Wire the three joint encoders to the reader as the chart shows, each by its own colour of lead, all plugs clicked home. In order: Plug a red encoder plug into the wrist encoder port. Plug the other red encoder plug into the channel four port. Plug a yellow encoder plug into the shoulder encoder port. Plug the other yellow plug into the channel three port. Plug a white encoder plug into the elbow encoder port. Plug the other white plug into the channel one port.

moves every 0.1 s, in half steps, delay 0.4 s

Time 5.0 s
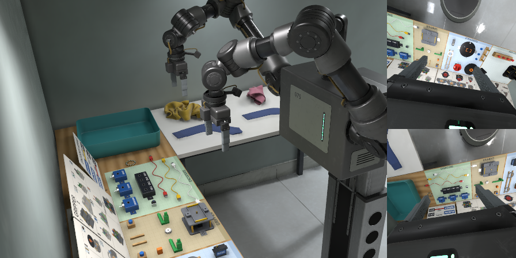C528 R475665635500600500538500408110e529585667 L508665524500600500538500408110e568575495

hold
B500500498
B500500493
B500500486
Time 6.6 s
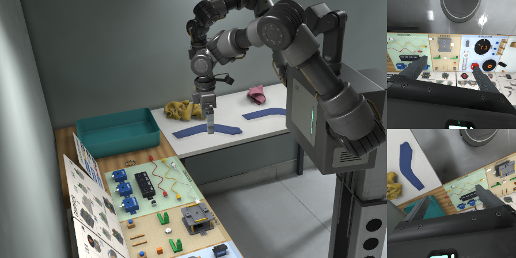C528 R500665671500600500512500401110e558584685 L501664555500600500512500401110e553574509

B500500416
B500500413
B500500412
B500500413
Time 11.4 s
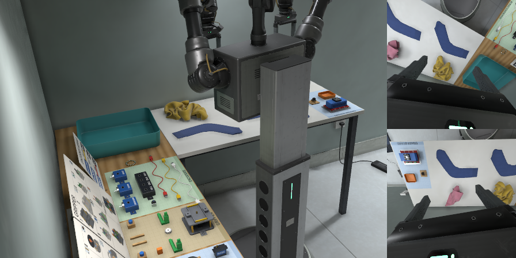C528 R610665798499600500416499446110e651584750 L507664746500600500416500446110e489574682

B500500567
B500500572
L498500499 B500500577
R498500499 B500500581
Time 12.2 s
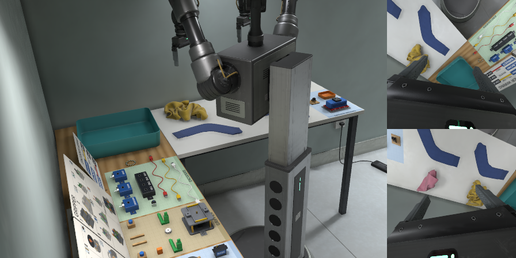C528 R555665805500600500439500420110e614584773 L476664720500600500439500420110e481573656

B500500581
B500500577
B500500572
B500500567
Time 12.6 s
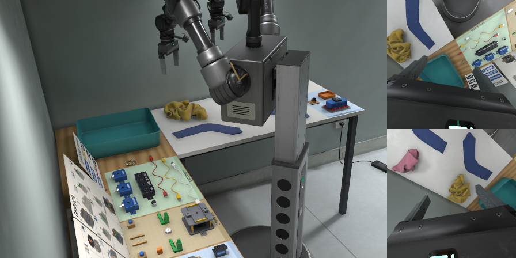C528 R517665798500600500460500408110e582584781 L460664697500600500460500408110e481573636

B500500559
L502498501 B500500552
R502500501 B500500544
B500500535
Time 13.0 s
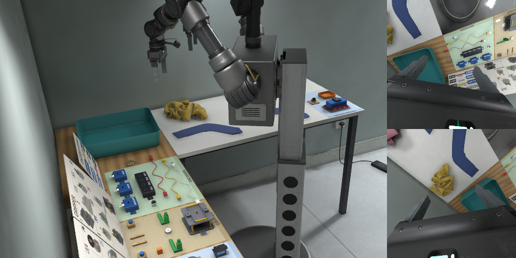C528 R484665784500600500482500402110e551584782 L452664672500600500482500402110e486573617

R503500503 L501500502 B500500526
B500500516
R505498503 L501500504
hold
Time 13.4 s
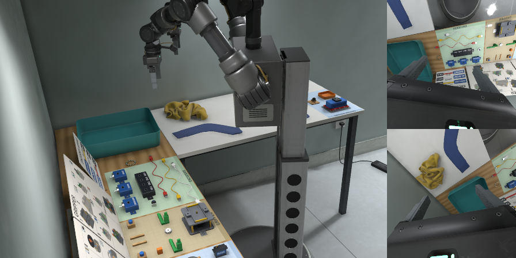C528 R466665771500600500496500400110e530584778 L450664656500600500496500400110e492573606

R502500501
hold
hold
hold
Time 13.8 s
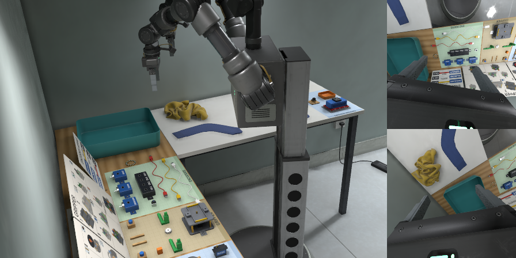C528 R461665767500600500500500400110e523584776 L449664652500600500500500400110e494573602

L495510506506492498460
L491524513510482497460
L486540523517468495460
L481552527522458491460
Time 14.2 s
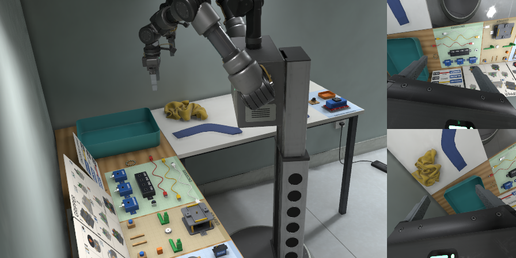C528 R461665768500600500500500400110e524584776 L450664652500600500500500400110e494574602

L478560530528450487460
L478562530528446483469
L480560529528444481500
L482558530527444479500
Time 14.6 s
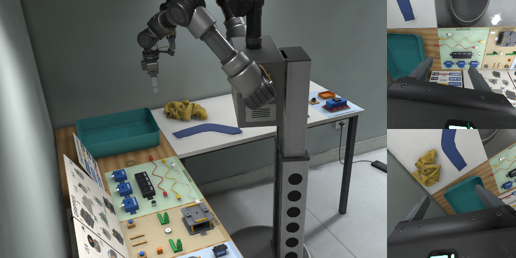C528 R462665768500600500500500400110e524584776 L448669655502600507514507401079e489576600

L482558530526442475500
L483560528525442472500
L483560526524440468500
L482560524523438466500
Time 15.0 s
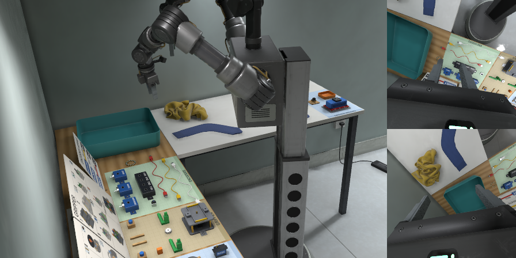C528 R461665768500600500500500400110e524584776 L444681661507596526549520415041e475588591

L482558524524438463500
L484558524523436460500
L484560524522434456500
L486558523519436452500
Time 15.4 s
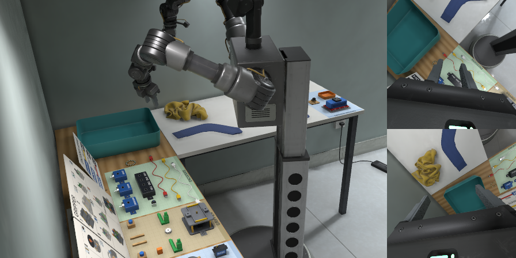C528 R461665768500600500500500400110e524584776 L440692667511589545581518444041e463604583

L485560521518436451500e481600470
L487560521517434447500
L487560521517434445500
L489560518516434443500
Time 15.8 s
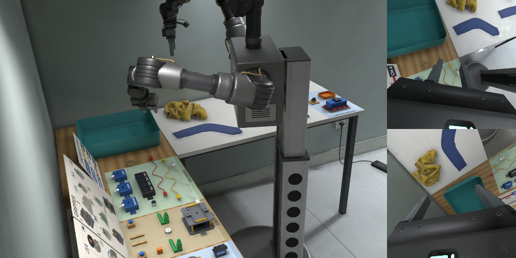C528 R461665768500600500500500400110e524584776 L437704671511578561599498484041e455623575

L488558516516434441500
L488560516514434437500
L489558518512434436500
L490560516511434434500
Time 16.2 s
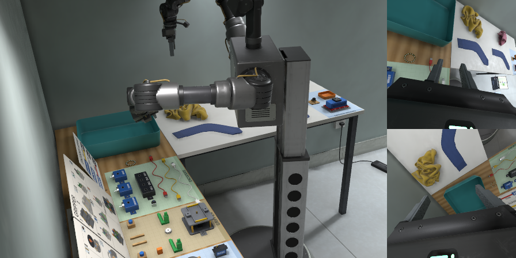C528 R461665768500600500500500400110e524584777 L435715675508567574590463524041e452643570

L492558515511434432500
L491560513511434432500
L491558513508434431500e521574506
L493562512508434429500
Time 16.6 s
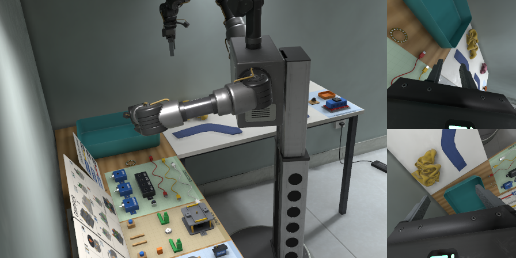C528 R461665768500600500500500400110e524584777 L432726679500559581551430551041e453663566

L493560511508432429500
L495560510508432429500
L495558510505432427500
L495558510505434427500
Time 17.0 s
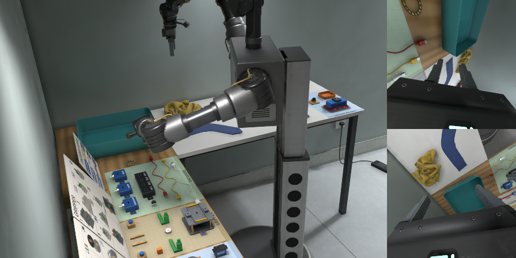C528 R461665768500600500500500400110e524584776 L431738681491556582491417555041e457679567

L494558508503432428500
L495560506501432429500
L497552505499432427500e517532543
L497544505499432429500e512524547
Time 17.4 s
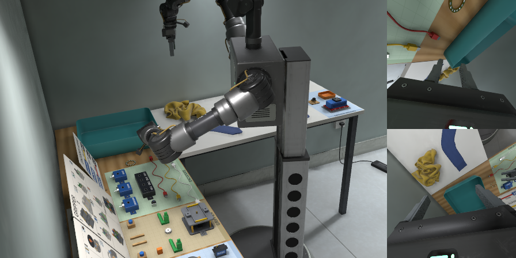C528 R461665768500600500500500400110e524584776 L430749683482559579433434535041e462692570

L497532503499442442500
L501526502497456455500
L500512500497476476500
hold
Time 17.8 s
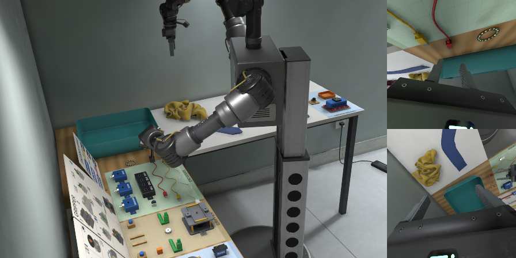C528 R461665768500600500500500400110e524584776 L429760684480568570403475496041e467702577

hold
hold
L498520507
L496540514502500499500
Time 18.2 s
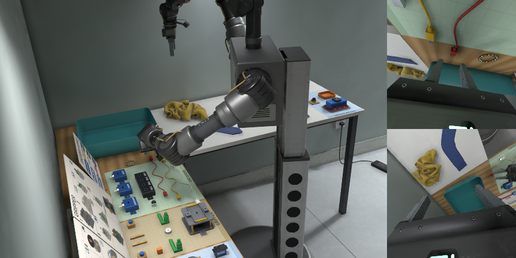C528 R461665768500600500500500400110e524584776 L429764685481574564404500471041e468704584

L496550514
L496542507
L499528502
L500518500
hold
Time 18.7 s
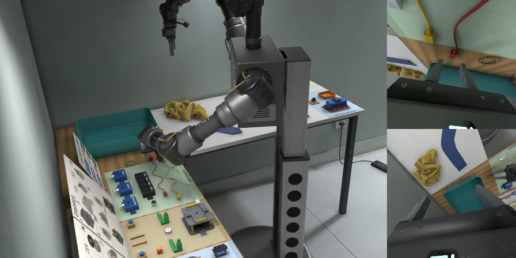C528 R461665768500600500500500400110e524584776 L428767686481574564404500471041e469705586

hold
hold
L500500500500500500460
hold
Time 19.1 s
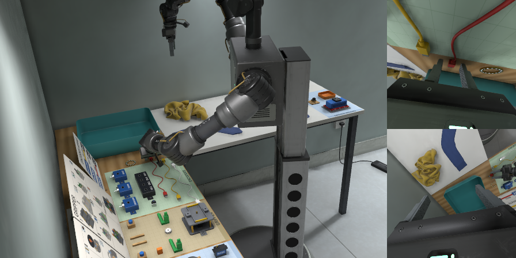C528 R461665768500600500500500400110e524584776 L428774687481574565404500471041e471707589

hold
hold
hold
hold
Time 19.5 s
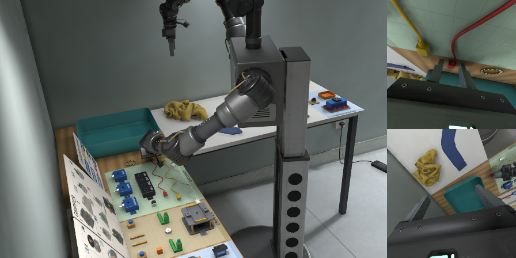C528 R461665768500600500500500400110e524584776 L428774687481574565404500471030e471707589

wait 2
L499474496493506504500
L497450490485512507500
L492440486478516511500
L488452481474518512500
L484464476471522513500
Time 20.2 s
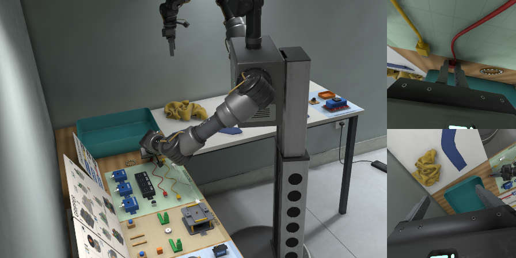C528 R461665768500600500500500400110e524584776 L428774687481574564404500471015e471707589

L479470473469524516500
L479476471469524516500
L478476469467524516500
L478474469467524514500
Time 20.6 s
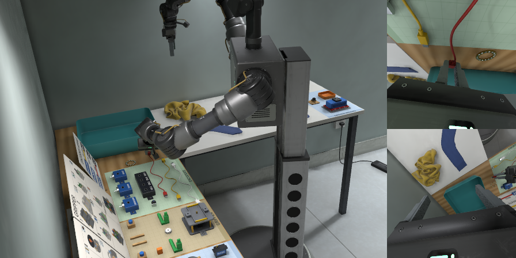C528 R461665768500600500500500400110e524584776 L426764684481581556402490482015e465700589

L478474469467524516500
L478476469469524516500e483442532
L479476471469524516500
L476478470467524516500
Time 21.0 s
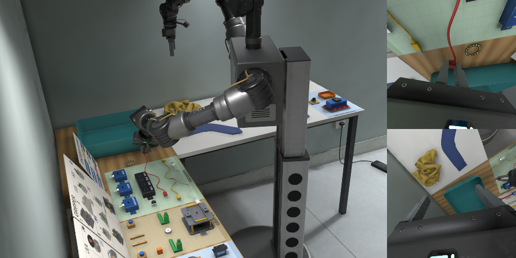C528 R461665768500600500500500400110e524584776 L422759679480589541403478502015e460689593

L476480470467524516500
L476484470467524516500
L477490472469522516500
L479496471469522516500
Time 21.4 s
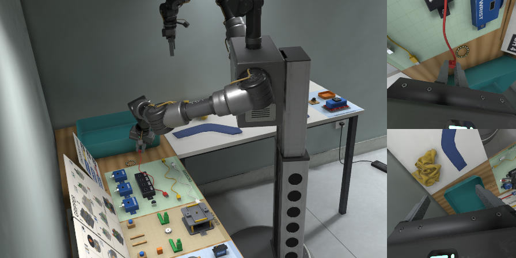C528 R461665768500600500500500400110e524584776 L418755673476594526407470522015e457678599

L477498472469524516500
L479500471467524516500
L477500473467524516500
L477500473467524516500
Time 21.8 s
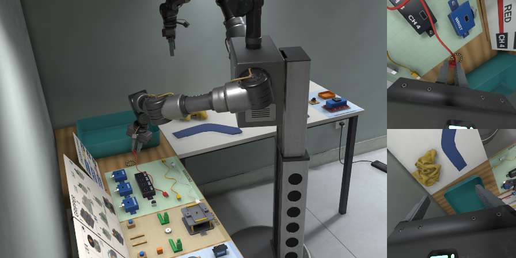C528 R461665768500600500500500400110e524584776 L413752667469595510416468543015e456671605

L477500473469524516500
L477500472469524516500
L477498472469524516500
L477498472467524516500
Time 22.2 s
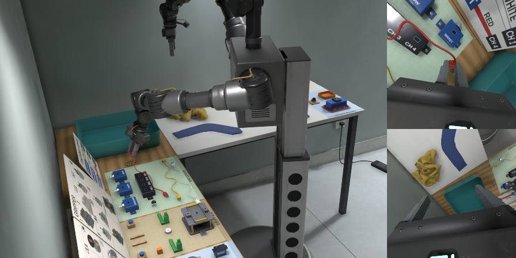C528 R461665768500600500500500400110e524584776 L409752662460591496427471562015e457668611

L475498474467522516500
L476498476467524516500
L476498476469524516500
L478502477473522514500e504518499
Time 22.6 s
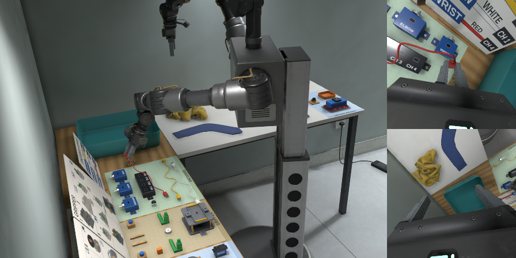C528 R461665768500600500500500400110e524584776 L404752657449585486441478578015e459667615

L479508479475520514500e505528494
L480518481481514512500e504532493
L479528485486512508500e507536494
L479538487e508542493
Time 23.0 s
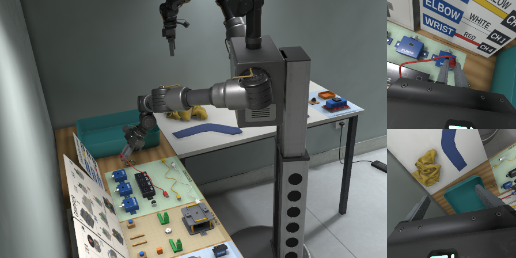C528 R461665768500600500500500400110e524584776 L400752652438575478456491589015e460668618

L481542491496504501500e510542493
L488530493e507530496
L495514497
hold
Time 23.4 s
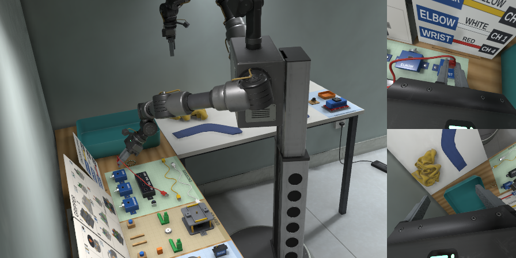C528 R461665768500600500500500400110e524584776 L396756649431568475465499594015e461673617

hold
hold
hold
hold
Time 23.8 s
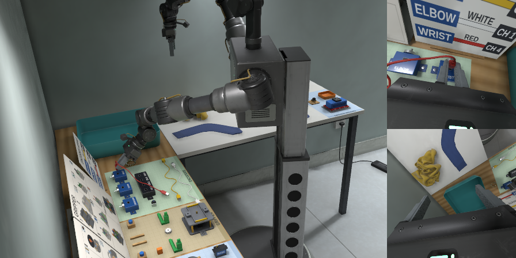C528 R461665768500600500500500400110e524584776 L393761648431568475466500594015e463679617

hold
L500506500501498502500
L500512500
L500514500e506518500
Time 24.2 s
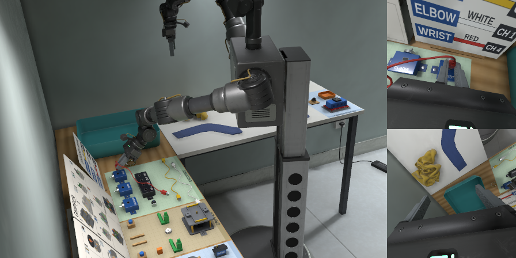C528 R461665768500600500500500400110e524584776 L393761648431568475466500594015e463679617

L500512500498500501500e505516494
L499510498
L499508498
L500508500
L502510499
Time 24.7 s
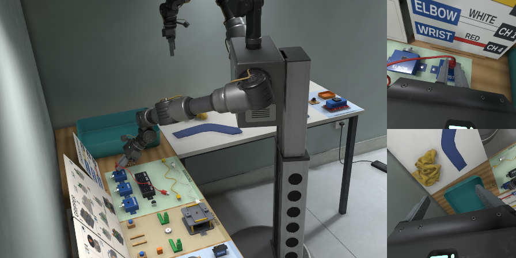C528 R461665768500600500500500400110e524584776 L393762648430567475465499594015e463681617

L500508500
hold
hold
L500510500501500498500
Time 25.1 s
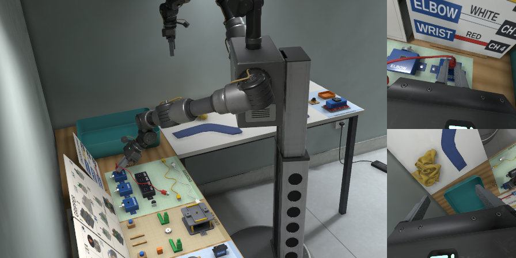C528 R461665768500600500500500400110e524584776 L393764648430567474465500594015e464683617

L499516498
L498522499501500498500e507520494
L498522499501500498500
L498526499503500495500
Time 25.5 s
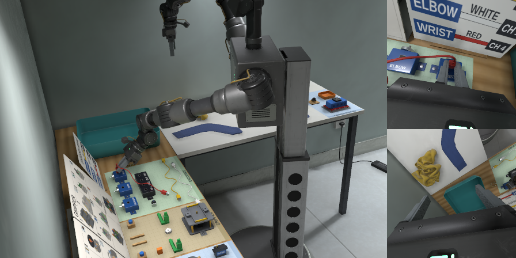C528 R462665768500600500500500400110e524584776 L393765648430566474465500594015e465683618

L497530497
hold
hold
hold
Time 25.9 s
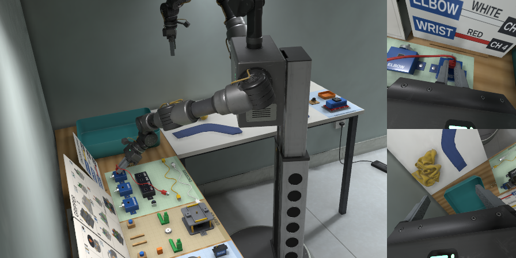C528 R462664768500600500500500400110e524584776 L393767648430567474465500594015e465686617

hold
L499514498501500496500
L499504498499500498500
L502500499
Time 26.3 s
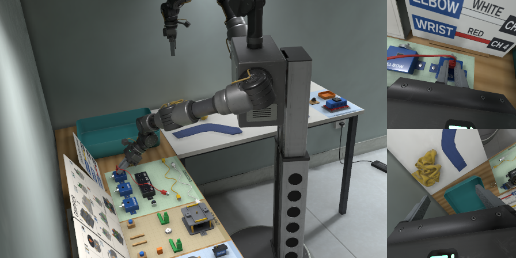C528 R463664768500600500500500400110e524584777 L393767648430566474465500594015e466686617

L502498499
L502496499
hold
hold
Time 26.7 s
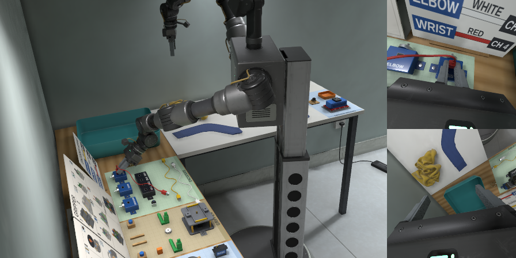C528 R462665768500600500500500400110e524584776 L393767648430566474465500594015e466686617

hold
L502496499500500500515
hold
hold
L500500500
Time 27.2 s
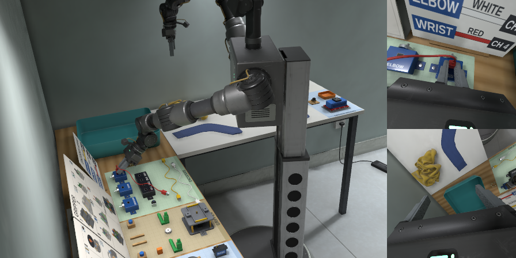C528 R461665768500600500500500400110e524584776 L393767648430567474465500594015e465686617

L505494503501500498500
L516478506503500495500
L526462509505500488500
L528456510507500481500
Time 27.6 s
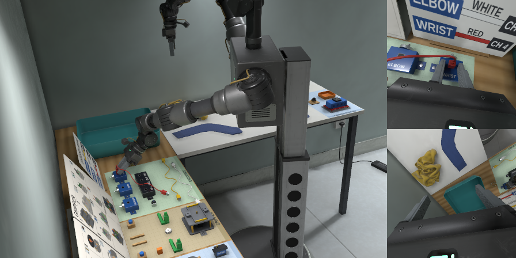C528 R462665768500600500500500400110e524584776 L394766648430567474465500594030e465685616

L528454508510500472500
L526458505512500465500
L529460500511504461510
L534468490509508460500
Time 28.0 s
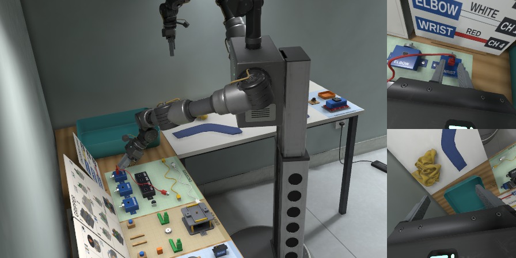C528 R461665768500600500500500400110e524584776 L397762649434571476466500594030e463683614

L542474479505514461500
L547482469503520461500e481472449
L553488461501524462500e480464448
L557492454499526463500e480456448
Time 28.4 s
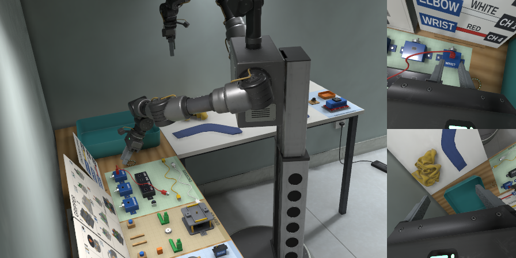C528 R461665768500600500500500400110e524584776 L402754650450585482467501594040e459676610

L558498451497526463500e484456453
L558502451497526463500e487460458
L558506451497526463500e491464463
L558510451497528463500e494468466
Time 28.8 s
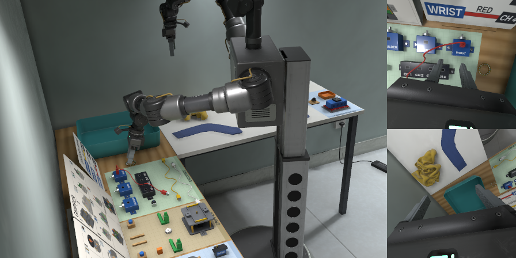C528 R461665768500600500500500400110e524584776 L411750644470595489480505598040e455670601

L560516450497528463500e496468474
L560516449497528463500e498468480
L560518449499528463500e496474487
L558520449499526463500e498484492
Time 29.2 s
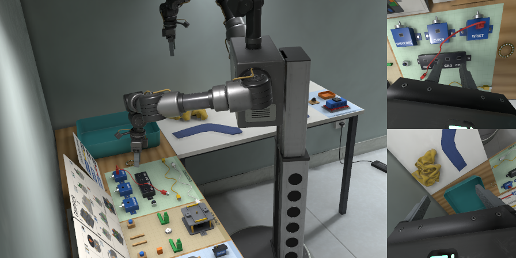C528 R461665768500600500500500400110e524584776 L421751635490599490499510600040e453662592

L556522450498526465500e499498496
L556526450498526465500e501514498
L558534449498528465500e504524501
L557540447498528465500
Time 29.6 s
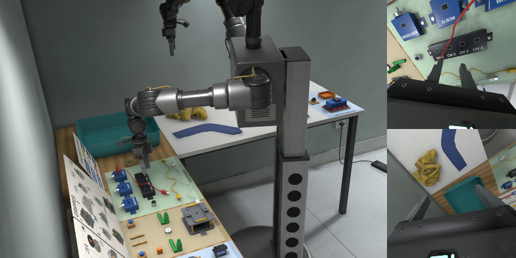C528 R461665768500600500500500400110e524584777 L433754626512599489520509598040e452657588

L546534457498522471500
L527520477
hold
L500500500500500500500
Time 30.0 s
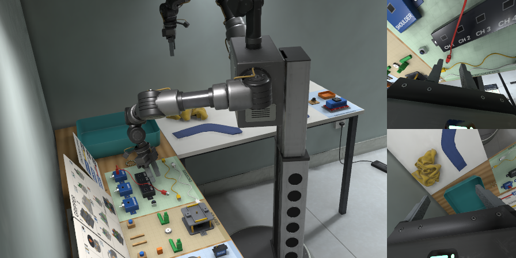C528 R461665768500600500500500400110e524584776 L443760616531594484538503592040e452658587

hold
hold
L508522498499500498500
L514542498497500497500
L515552500
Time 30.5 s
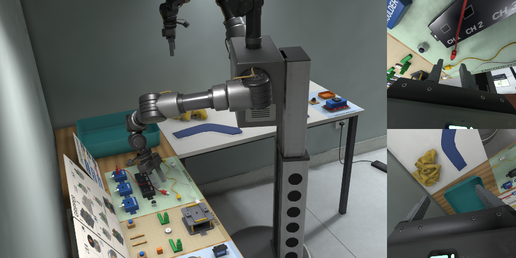C528 R461665768500600500500500400110e524584776 L448763612539590480545500589040e452662589

L506544500499500498500
L504530499
L502518499
hold
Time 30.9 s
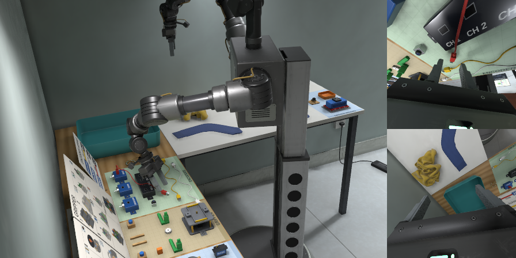C528 R461665768500600500500500400110e524584776 L449768612540589479545500589040e453665590

hold
hold
L500500500500500500460
hold
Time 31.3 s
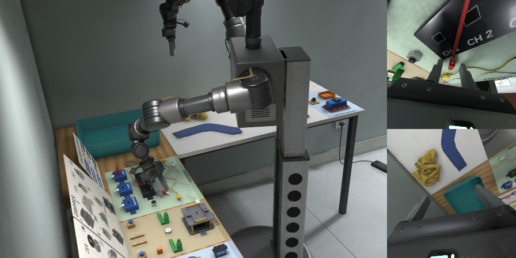C528 R461665768500600500500500400110e524584776 L450774612541589480545500589040e454671592

hold
hold
hold
hold
hold
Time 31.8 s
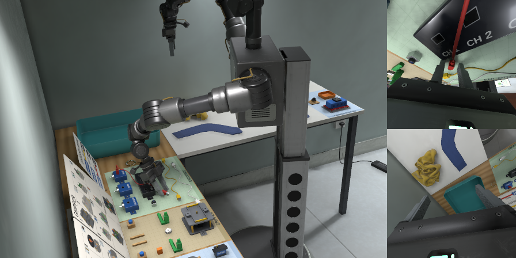C528 R461665768500600500500500400110e524584776 L450774612541589480545500589023e454671593

hold
L496474501506504505500
L493450504512506511500
L484440509517510516500
L481450514520512519500
L477460520523514522500
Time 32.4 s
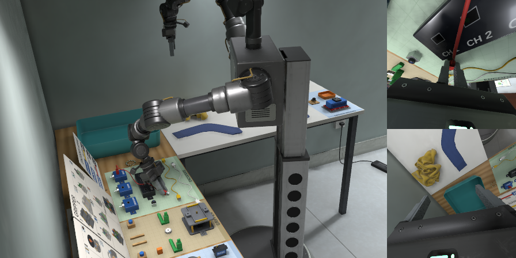C528 R461665768500600500500500400110e524584776 L450774612541589480545500589012e454671593

L472466523528516523500
L470470526528516523500
L468472524528516525500
L470472526529516527500
